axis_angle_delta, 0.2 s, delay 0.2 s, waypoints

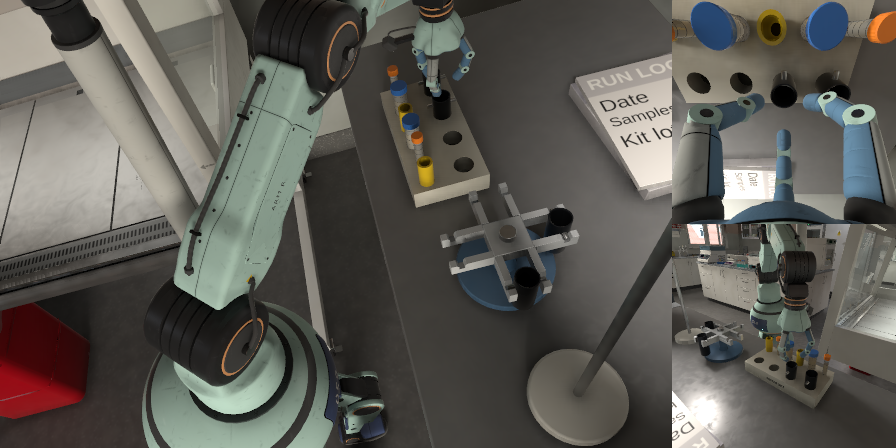R 396 496 143, 0 0 -100, 46 89 0, 48, tips 0 -32 147, 28 16 147, -27 16 146. Base. Camera 242 -296 874, -11 57 -82, 97 -13 -22

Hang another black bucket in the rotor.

position: -0.1 0.0 -4.1; rotation: 0.12 0.84 -0.54 0.8; gripper: 4.7; thumb: 0.0 0.0 0.0; index: 0.0 0.0 0.0; middle: 0.0 0.0 0.0
base: 0.0 0.0 0.0
